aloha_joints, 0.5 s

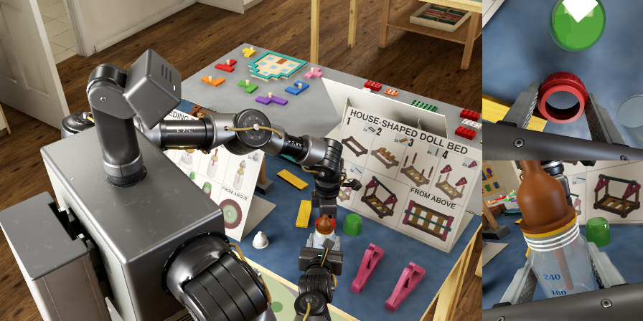R joints 12 8 -40 83 -5 -9 -167, 566 21 72, 74 65 -19, 66 -75 0, 59. L joints 77 -8 -138 31 -50 30 -73, 642 97 31, 0 0 -100, -63 -78 0, 57. Torso joints 794. Base. Camera -191 -753 1197, 43 66 -61, 81 -58 -6
[1.351, -0.146, -2.415, 0.547, -0.868, 0.523, -1.265, 0.52, 0.210, 0.135, -0.705, 1.457, -0.085, -0.149, -2.917, 0.54, 0.794, 0.000, 0.000, 0.000]

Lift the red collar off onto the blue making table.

[1.303, -0.178, -2.487, 0.460, -0.825, 0.584, -1.276, 0.41, 0.211, 0.134, -0.705, 1.454, -0.085, -0.148, -2.918, 0.41, 0.794, 0.000, 0.000, 0.000]
